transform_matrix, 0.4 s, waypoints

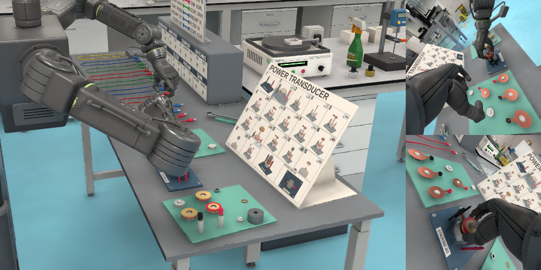R 421 -32 73, 1 -2 -100, 87 49 0, 33, tips 14 16 104, 20 62 105, 5 63 105, -8 36 47, -18 35 43. L 443 179 183, 0 0 -100, -35 94 0, 32, tips 13 -8 91, 13 -70 92, 6 -37 62, -8 -34 56, -18 -33 51. Base. Camera 9 -1325 753, 32 85 -41, 94 -35 2
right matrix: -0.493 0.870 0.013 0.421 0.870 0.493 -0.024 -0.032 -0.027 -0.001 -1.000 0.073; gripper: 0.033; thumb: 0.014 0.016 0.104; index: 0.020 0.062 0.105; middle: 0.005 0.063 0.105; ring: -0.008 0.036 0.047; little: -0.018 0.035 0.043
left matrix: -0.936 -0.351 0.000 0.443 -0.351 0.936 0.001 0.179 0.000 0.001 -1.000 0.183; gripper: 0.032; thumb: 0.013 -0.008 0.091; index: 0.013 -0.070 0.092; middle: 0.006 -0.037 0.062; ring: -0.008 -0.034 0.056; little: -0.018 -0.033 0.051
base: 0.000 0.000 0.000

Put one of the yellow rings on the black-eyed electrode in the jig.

right matrix: -0.493 0.870 0.010 0.421 0.870 0.493 -0.019 -0.033 -0.021 -0.001 -1.000 0.065; gripper: 0.019; thumb: 0.013 0.028 0.102; index: 0.020 0.057 0.104; middle: 0.005 0.057 0.104; ring: -0.009 0.035 0.048
left matrix: -0.937 -0.348 -0.001 0.443 -0.348 0.937 -0.002 0.179 0.002 -0.002 -1.000 0.184; middle: 0.006 -0.036 0.062; ring: -0.008 -0.033 0.057
